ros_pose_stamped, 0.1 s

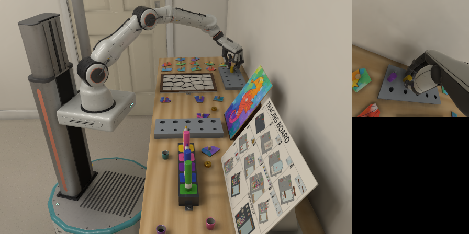R 638 576 54, 4 1 -100, 100 2 4, 13, tips 21 49 176, 34 84 178, 9 83 178, -14 57 90, -30 56 81. Base. Camera 824 -1187 766, -25 82 -52, 96 28 -2
pose: {position: {x: 0.6381, y: 0.5757, z: 0.0539}, orientation: {x: 0.698, y: 0.716, z: 0.019, w: 0.011}}
gripper: {position: 0.0134}
thumb: {thumb_x: 0.0213, thumb_y: 0.0490, thumb_z: 0.1761}
index: {index_x: 0.0337, index_y: 0.0842, index_z: 0.1780}
middle: {middle_x: 0.0093, middle_y: 0.0832, middle_z: 0.1778}
ring: {ring_x: -0.0140, ring_y: 0.0571, ring_z: 0.0904}
little: {little_x: -0.0301, little_y: 0.0564, little_z: 0.0810}
base: {forward: 0.0000, left: 0.0000, turn_left: 0.000}

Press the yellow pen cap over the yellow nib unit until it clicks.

pose: {position: {x: 0.6382, y: 0.5757, z: 0.0661}, orientation: {x: 0.698, y: 0.716, z: 0.019, w: 0.011}}
gripper: {position: 0.0000}
thumb: {thumb_x: 0.0222, thumb_y: 0.0602, thumb_z: 0.1729}
index: {index_x: 0.0327, index_y: 0.0787, index_z: 0.1764}
middle: {middle_x: 0.0091, middle_y: 0.0785, middle_z: 0.1757}
ring: {ring_x: -0.0140, ring_y: 0.0572, ring_z: 0.0864}
little: {little_x: -0.0291, little_y: 0.0573, little_z: 0.0775}
base: {forward: 0.0000, left: 0.0002, turn_left: 0.000}
